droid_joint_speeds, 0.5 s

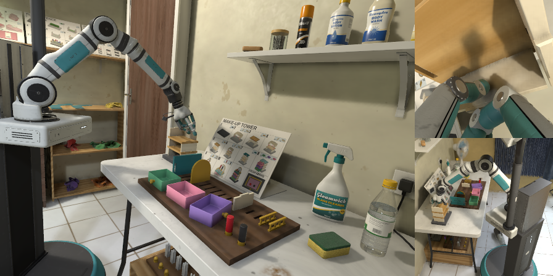R joints -41 35 92 -22 30 15, 609 410 908, 43 12 -89, 65 65 40, 11, tips 0 -3 144, -20 7 93, 10 16 151, -10 15 151, -98 -32 140. Torso joints 611. Base. Camera 730 -898 1153, -1 98 -20, 99 3 10

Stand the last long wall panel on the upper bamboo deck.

[0.00, 0.00, 0.00, 0.00, 0.00, 0.00, 0.85, 0.000, -0.035, 0.012, 0.000, 0.000, 0.000, 0.011, 0.025, 0.006, -0.011, 0.025, 0.006, 0.017, 0.005, 0.008, 0.000, 0.000, 0.000, 0.000]
